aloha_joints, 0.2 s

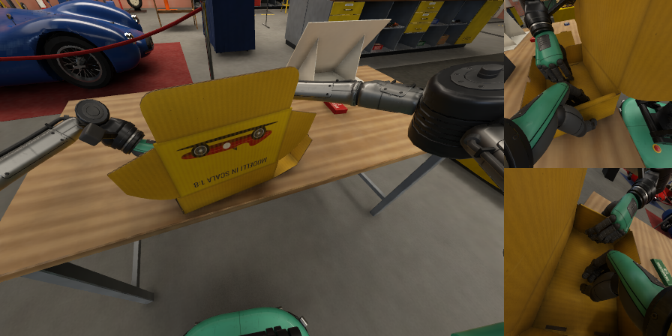R joints 108 25 -109 72 136 -65 -62, 532 -30 800, -18 -7 -98, -14 99 -5, 9, tips 15 35 125, 21 59 125, 4 59 126, -12 60 122, -27 61 110. L joints 69 48 -58 93 110 -79 -28, 465 114 813, -46 -14 -88, -29 96 1, 21, tips 15 -28 124, 21 -65 125, 4 -65 126, -12 -65 121, -28 -67 109. Torso joints 157. Base. Head -9 35. Camera 184 -14 1193, 65 -12 -75, -15 -99 3
[1.209, 0.839, -1.015, 1.618, 1.927, -1.380, -0.487, 0.22, 0.015, -0.028, 0.124, 0.021, -0.065, 0.125, 0.004, -0.065, 0.126, -0.012, -0.065, 0.121, -0.028, -0.067, 0.109, 1.877, 0.436, -1.898, 1.249, 2.369, -1.141, -1.084, 0.10, 0.015, 0.035, 0.125, 0.021, 0.059, 0.125, 0.004, 0.059, 0.126, -0.012, 0.060, 0.122, -0.027, 0.061, 0.110, 0.157, 0.000, 0.000, 0.000, -0.150, 0.619]

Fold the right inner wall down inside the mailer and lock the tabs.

[1.183, 0.800, -1.030, 1.533, 1.974, -1.413, -0.499, 0.22, 0.015, -0.029, 0.124, 0.021, -0.065, 0.125, 0.004, -0.065, 0.125, -0.012, -0.065, 0.121, -0.028, -0.066, 0.109, 1.867, 0.422, -1.902, 1.221, 2.370, -1.155, -1.090, 0.14, 0.015, 0.034, 0.125, 0.021, 0.058, 0.126, 0.003, 0.065, 0.129, -0.012, 0.059, 0.122, -0.027, 0.061, 0.110, 0.155, 0.000, 0.000, 0.000, -0.150, 0.619]
